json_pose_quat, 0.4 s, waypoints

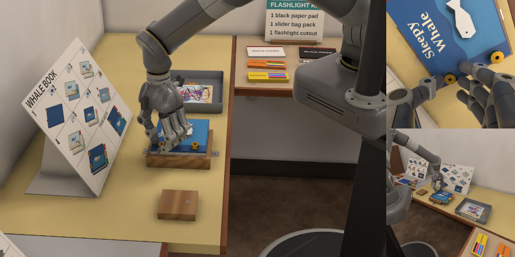R 338 447 78, 0 0 -100, -96 -30 0, 24, tips 0 -24 175, 30 23 178, 0 23 178, -30 23 178. Base. Camera -636 1039 804, 69 -50 -52, -59 -81 -1
{"arm": {"position": [0.338, 0.447, 0.078], "rotation": [0.000, -0.805, 0.593, 0.000], "gripper": 0.024, "thumb": [0.000, -0.024, 0.175], "index": [0.030, 0.023, 0.178], "middle": [0.000, 0.023, 0.178], "ring": [-0.030, 0.023, 0.178]}, "base": [0.000, 0.000, 0.000]}

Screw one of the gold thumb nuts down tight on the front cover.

{"arm": {"position": [0.339, 0.446, 0.079], "rotation": [0.000, -0.986, 0.168, 0.000], "gripper": 0.023, "index": [0.030, 0.022, 0.178], "middle": [0.000, 0.022, 0.178], "ring": [-0.030, 0.022, 0.178]}}
